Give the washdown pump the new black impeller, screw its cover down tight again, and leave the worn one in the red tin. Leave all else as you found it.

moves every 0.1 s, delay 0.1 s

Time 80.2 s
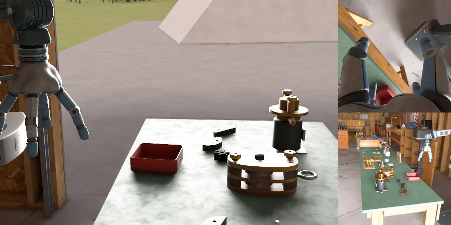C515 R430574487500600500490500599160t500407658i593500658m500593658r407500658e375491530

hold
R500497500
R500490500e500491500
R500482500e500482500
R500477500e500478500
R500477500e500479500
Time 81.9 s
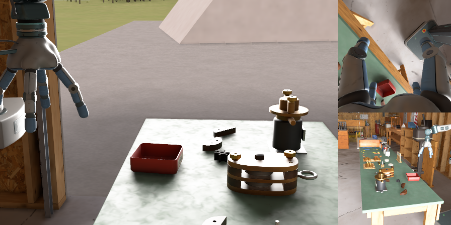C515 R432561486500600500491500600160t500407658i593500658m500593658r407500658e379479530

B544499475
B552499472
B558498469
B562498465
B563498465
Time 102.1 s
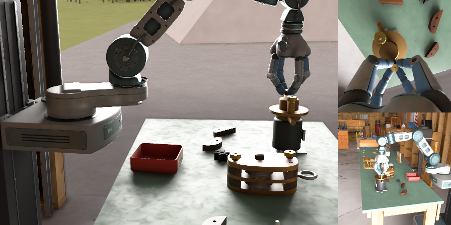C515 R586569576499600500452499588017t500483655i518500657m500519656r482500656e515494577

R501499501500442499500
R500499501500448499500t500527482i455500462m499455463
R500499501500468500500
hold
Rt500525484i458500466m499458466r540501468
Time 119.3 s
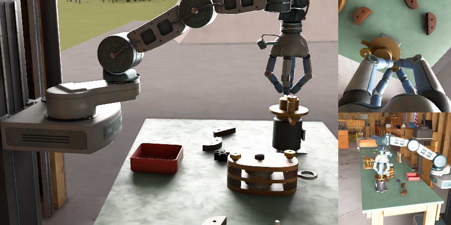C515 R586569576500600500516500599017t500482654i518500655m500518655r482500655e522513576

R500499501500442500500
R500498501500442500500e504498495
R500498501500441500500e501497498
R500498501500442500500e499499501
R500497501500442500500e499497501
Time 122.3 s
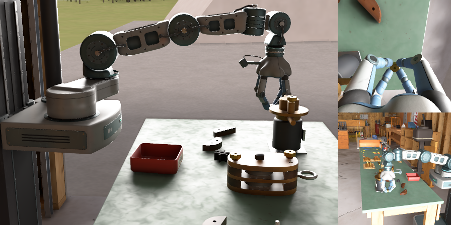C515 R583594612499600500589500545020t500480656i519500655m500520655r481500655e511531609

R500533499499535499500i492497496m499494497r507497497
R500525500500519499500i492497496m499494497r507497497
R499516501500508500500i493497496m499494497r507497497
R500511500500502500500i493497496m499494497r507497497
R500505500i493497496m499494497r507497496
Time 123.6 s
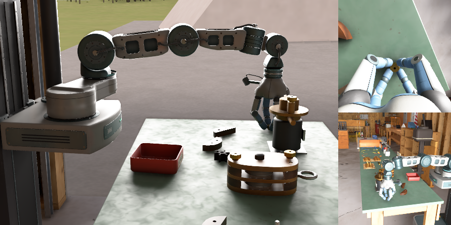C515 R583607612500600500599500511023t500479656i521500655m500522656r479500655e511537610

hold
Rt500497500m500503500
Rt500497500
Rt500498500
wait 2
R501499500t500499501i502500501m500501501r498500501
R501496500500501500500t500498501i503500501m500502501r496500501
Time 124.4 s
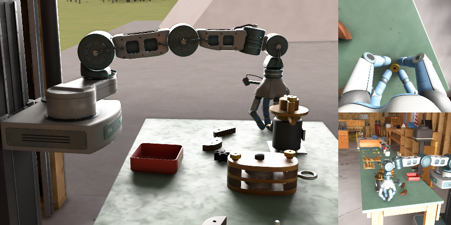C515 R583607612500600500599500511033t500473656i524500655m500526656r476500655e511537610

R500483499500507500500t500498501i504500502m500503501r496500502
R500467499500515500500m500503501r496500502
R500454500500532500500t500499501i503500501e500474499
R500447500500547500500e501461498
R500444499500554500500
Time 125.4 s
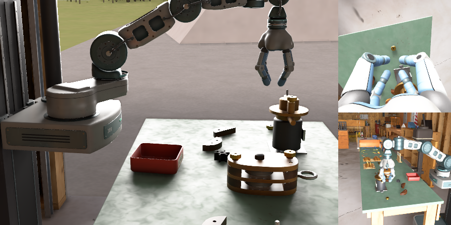C515 R584564605501600500530499405039t500471658i529500657m500529657r471500658e513507605

R501491446500556501500
R501498444500556501500
R501501443500555500500
R501501445499555500500
R501501445499555501500
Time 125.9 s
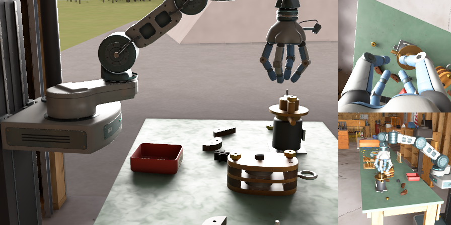C515 R584561576500600501432501426039t500471658i529500657m500529657r471500658e518505590

R501503447500553500500
R501512461500542500500
R500520479499527500500
R500520493499513500500
R500515500
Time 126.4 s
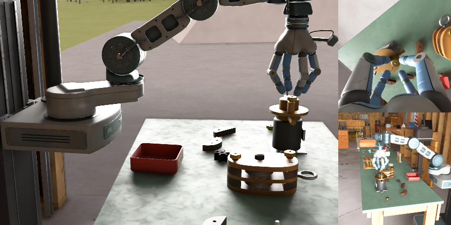C515 R584566556500600500400500493039t500471658i529500657m500529657r471500658e524511581

hold
R500502500
R500500499
hold
Rt500506500i495500500m500495500r506500500
Rt500512500i489500500m500489500r512500500
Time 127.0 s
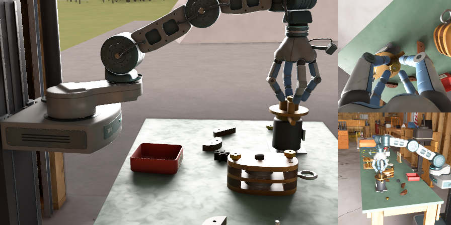C515 R584569556500600500400500494039t500471658i529500657m500529657r471500658e524513581

Ri489500500m500489500
Rt500506500i496500500m500496500r506500500
Rt500501500i496500500m500501500r500500499
Rt500512494i485500493m500483492r518500491
Rt500521488i471500483m500469482r532500481
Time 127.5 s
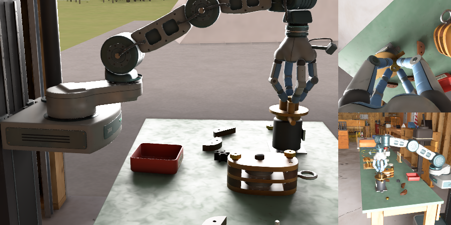C515 R584569556500600500400500493021t500481658i519500657m500522657r479500658e524513581

R500500500500499500500t500523485i468500478m500465477r536500476
R500499500500496500500t500517490i476500485m500473484r528500483
R500499500500487500500t500514493i481500489m500478488r523500487
R500499499500476500500t500514493i479500488m500476487r524500486
R499499499500461500500t500515492i478500487m500475486r525500485
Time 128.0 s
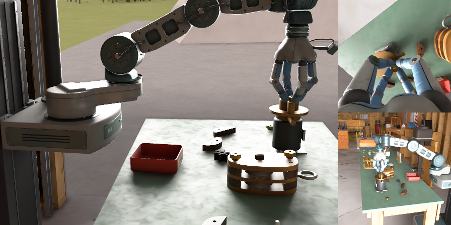C515 R584569556500600500403500474018t500483657i518500657m500520657r481500657e524513581

R500499499500450500500t500518491i475500485m500472484r528500483
R500499499500445500500t500520489i472500482m500470481r531500480
R500499499500444500500t500521488i470500480m500467479r534500478
R500499499500443499500r533500478
R500499498501443499500i471500481m500468479r533500479
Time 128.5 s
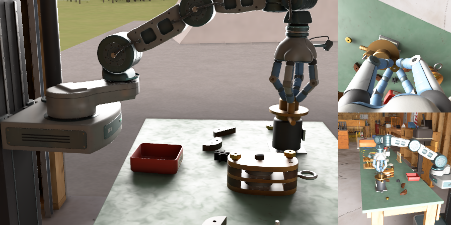C515 R584569556500600500469500405018t500483657i518500656m500520657r481500657e520512582

R500499498501444500500e491501493
R500499498500444500500
R501499498500443499500e495499495
R501499498500443500500
R501499498500444500500e497486493
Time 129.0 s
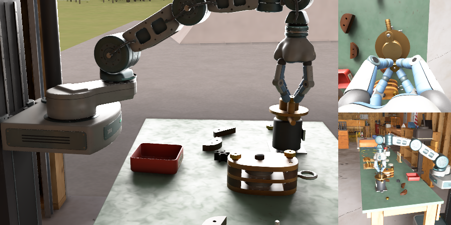C515 R584569556500600500567500426018t500483657i518500656m500519657r481500657e516511579

R501499498500444500500
R502499498500444500500
R502499499501443500500
R502499499501443499500t500520488m499469480r532500479
R502499499500444499500
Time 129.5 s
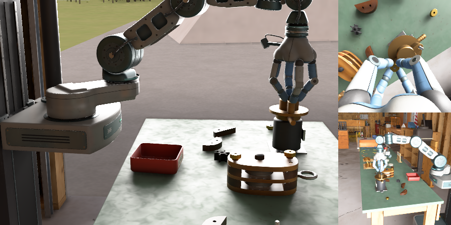C515 R584569556499600500598500521018t500483657i518500656m500519657r481500657e515505577

R502499500500444499500
R502499500500443500500t500521488i470500480m499468479r533500479
R502499500500443500500
R502499501500443500500i469500479m499467478r534500477e501499500
R502499501500443499500
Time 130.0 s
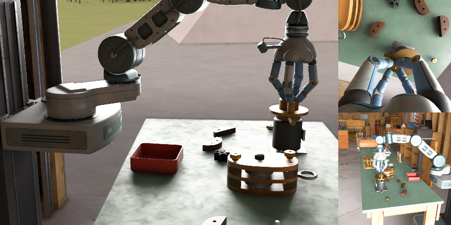C515 R584569556499600500531500595018t500483657i518500656m500519657r481500657e515503577

R501499501500443499500
R501499501500443500500m499467479r533500478
R501499501500443500500e501500500
R501499501500443500500
R501499501500446500500
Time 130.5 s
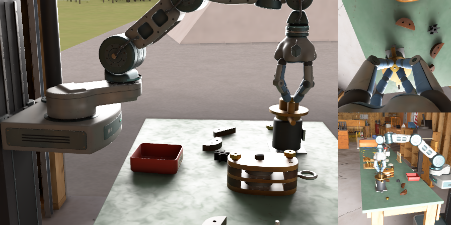C515 R584569556500600500433500574018t500483657i518500656m500520657r481500657e515502576

R500499501500462500500
R500499501500479499500
R500499501500487499500e499493497
R502499501500488500500e499484488
R501499501500488500500i470500480m499467479e498478477
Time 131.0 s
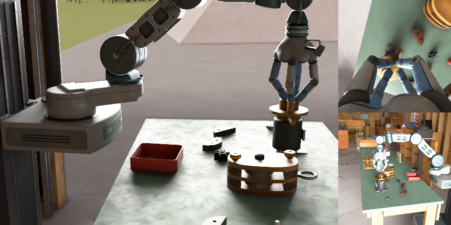C515 R584569556500600500407500537018t500483657i518500656m500520657r481500657e515498574

R501499501500488500500m499467479e496482471
R501499501500489500500m499467479e496490469
R501499500500489500500t500520489m499467479r533500479e497497469
R501499499501488499500m499467479e497503468
R500500500501491499500m499468479e496505475
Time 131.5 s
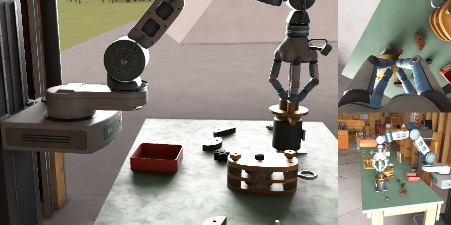C515 R584569556499600500401500516018t500483657i518500656m500520657r481500657e513494558

R499499500m499468479
Rm499468479r532501479
R500500500500500500500t500515492i477501486m499475485r525501485
Ri478501487m498475486r525501486
Rt500513493i479501488m498476487r524501487
R500500500500501500500t500507497i489500495m499488494r512500494
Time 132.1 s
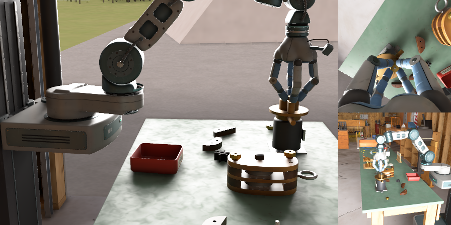C515 R584569556500600500401500512018t500483657i518500656m500520657r481500657e513494555

R500500500500502500500t500501500i499500500m500500499r500500499
R500500500500505500500t500498500i502500500m500502500r498500500
R500500500500509500500t500496500i504500500m500504500r496500500
R499500500500522500500t500493500i507500500m500506500r494500500
R499500500500540500500t500492500i508500500m500507500r494500500
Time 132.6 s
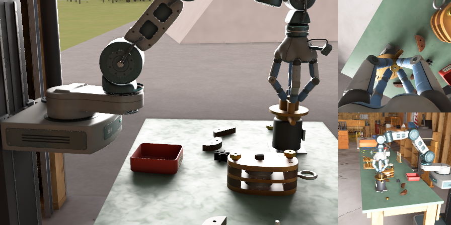C515 R584569556500600500403500523025t500479657i522500657m500523657r477500658e512494556

R500500500500551500500t500495500i504500500m500503500r496500500
R501500500500555500500r499500500
R500499500500556500500m500499500
R500499500500557500500
R500500500500557500500
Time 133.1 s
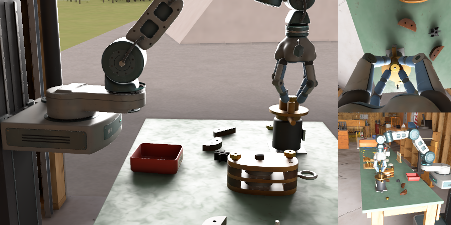C515 R584569556500600500463500593035t500473657i527500657m500528657r473500658e512493558

R500501500500556501500
R500500500500556501500
R500500500500556500500
R500500500500556500500
R500500500500556500500
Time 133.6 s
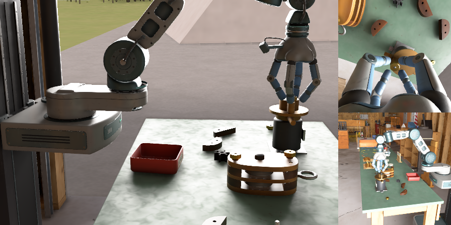C515 R584569556500600500562500579035t500473657i527500657m500527657r473500658e513493562

R500500500500556500500
R500500500500556500500
R500499500500556500500
R500500500500556500500
R500500500500556500500
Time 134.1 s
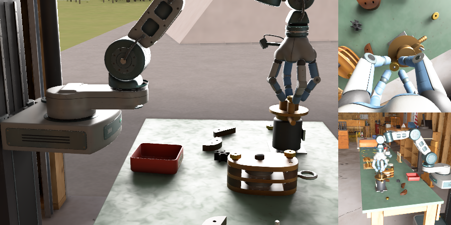C515 R584569556500600500599500487035t500473657i527500657m500527657r473500658e513493565

R500500500500556500500
R500500500500556500500
R500500500500557500500
R500500500500557500500
R500499499500556500500
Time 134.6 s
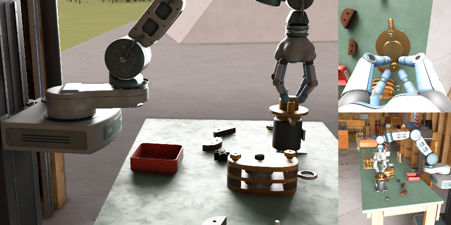C515 R584569556500600500538500408035t500473657i527500657m500527657r473500658e514494568

R500499500500556500500
R499500500500556500500
R499500500500556500500
R500500500500556500500
R500500500500556500500
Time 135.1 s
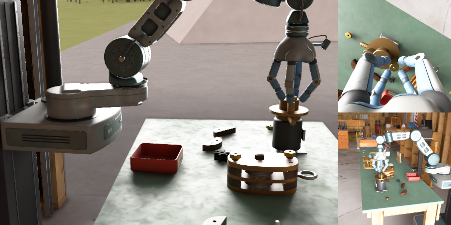C515 R584569556500600500440500420035t500473657i527500657m500527657r473500658e514495570

R500500500500556500500
R500500500500544500500
R500500500500522500500
hold
hold
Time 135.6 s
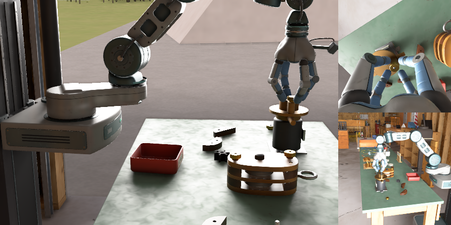C515 R584569556500600500402500479035t500473657i527500657m500527657r473500658e514496571

Rt500505500i495500500m500494500r505500500
Rt500510500i490500500m500490500
Rt500505500m500495500r505500500
Rt500505500i496500500m500495500r506500500
Rt500499500i501500500m500500499r505500500
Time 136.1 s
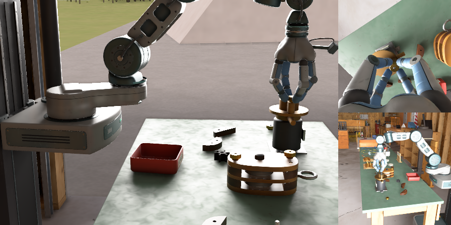C515 R584569556500600500402500479023t500479658i520500658m500521658r478500658e514496571

Rt500511494i483500491m500482491r517500491
Rt500520489i470500482m500470482r528500482
Ri470500482r528500482
R500499500500496500500t500519490i470500481m500470482r529500482
R500499500500476500500t500519489m500470481r529500481
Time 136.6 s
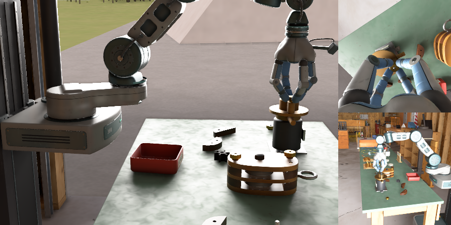C515 R584569556500600500403500476018t500482656i518500657m500519657r481500657e514496571

R500499500500454500500
R500499500500443500500t500520489i468500479m500468480r531500480
R500499500500441500500t500523486i464500474m500464475r534500475
R500499500500441500500t500526484i461500470m500460471r538500471
R500499499500441500500t500527483i459500468m500459469r540500469
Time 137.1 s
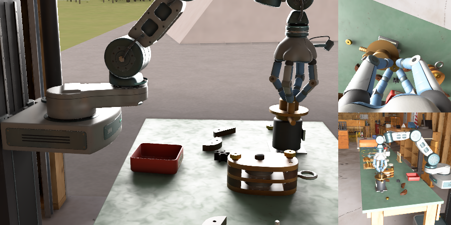C515 R584569556500600500465499406017t500482656i518500657m500519657r481500657e514494569

R500499499501441500500
R500499499501441500500
R500499499500441500500
R500499499500442500500e500499498
R500499499500442500500
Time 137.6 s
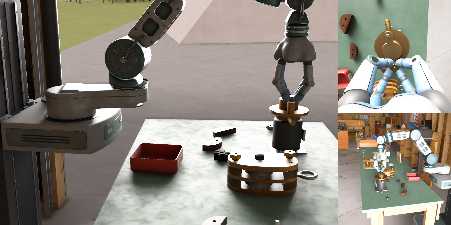C515 R584569556500600500566500425017t500482656i518500656m500518657r481500657e513493567

R501499499500441500500
R501499499500441500500
R501499499500441501500
R501499499500441501500
R501499499500441500500
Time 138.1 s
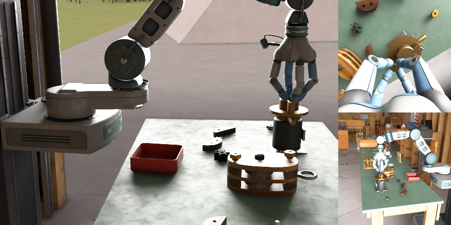C515 R584569556499600500597501524017t500482656i518500656m500518657r481500657e513493564

R501499499501441500500
R501499499500441500500
R501499499500441500500
R501499499500442500500
R501499499500442500500
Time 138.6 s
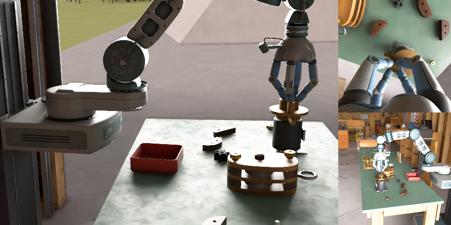C515 R584569556499600500524500597017t500482656i518500657m500518657r481500657e513493560

R501499500500441500500
R501499500500441500500m501460469
R501499500500441500500m501460469
R501499500500441500500m501460469
R501499500501445500500m501460469
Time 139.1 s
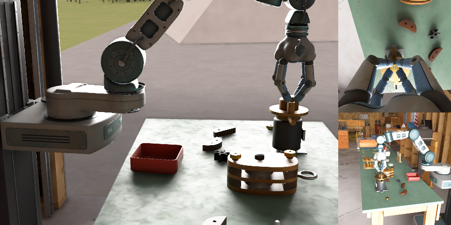C515 R584569556499600499425500566017t500482656i518500657m500518657r481500657e513494557

R501499500501465499500m501460469
R501499501500487499500m501460469
Rm502460469
R501499501500500500500m502460469
Rm502460469
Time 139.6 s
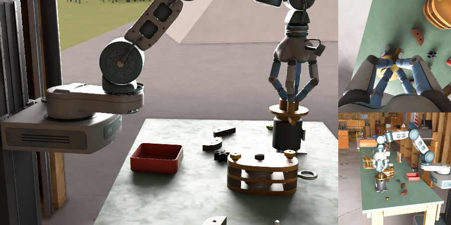C515 R584569556500600500408500540017t500482656i518500657m500518657r481500657e513494556

Rm502460469
Rt500520489i467500478m501468479r531500479
R501499501500502500500t500507497i488500494m501488494r512500494
R501499501500504500500t500499500i501500500m500501500r499500500
R501499501500508500500t500497500i503500500m500503500r497500500
R500500501500515500500t500495500i504500500m500504500r495500500
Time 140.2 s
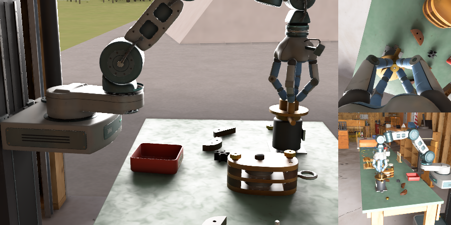C515 R584569556500600500411500545022t500480657i521500657m500521657r479500657e513494556

R500500500500532500500t500493500i506500500m500506500r494500500
R500500500500548500500t500495501i507500500
R500500499500556500500t500497501i504500500
R499500499500558500500m500501500
R499500500499558500500
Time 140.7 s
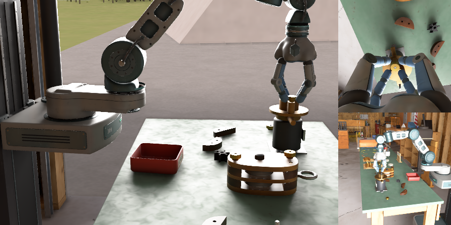C515 R584569556500600500473500596034t500473657i527500657m500527657r474500657e513493558

R500500500499557500500
R500500500500557500500
R500500500500558500500
R500500500500558500500
R500500500500558500500
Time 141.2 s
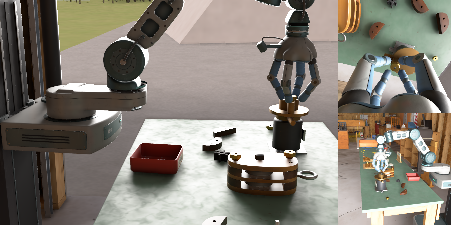C515 R584569556500600500571500570034t500473657i527500657m500527657r473500657e513493561

R500500500500557500500
R500500500500557500500
R500500500500558500500
R500500500500558500500
R500500500500557500500
